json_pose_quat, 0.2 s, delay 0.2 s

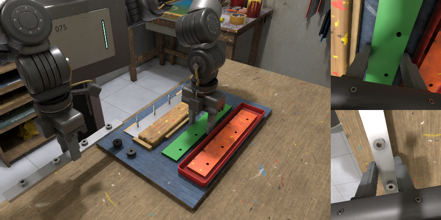R 447 -225 90, 0 0 -100, 99 15 0, 27. L 543 118 29, 0 0 -100, 99 15 0, 48. Camera 904 -339 507, -60 54 -59, 67 74 -2
{"right": {"position": [0.447, -0.225, 0.090], "rotation": [0.001, 0.652, 0.758, 0.000], "gripper": 0.027}, "left": {"position": [0.543, 0.118, 0.029], "rotation": [0.000, -0.652, -0.759, 0.001], "gripper": 0.048}}

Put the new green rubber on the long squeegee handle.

{"right": {"position": [0.447, -0.225, 0.091], "gripper": 0.000}, "left": {"position": [0.543, 0.118, 0.031], "rotation": [-0.001, -0.652, -0.758, 0.001], "gripper": 0.039}}
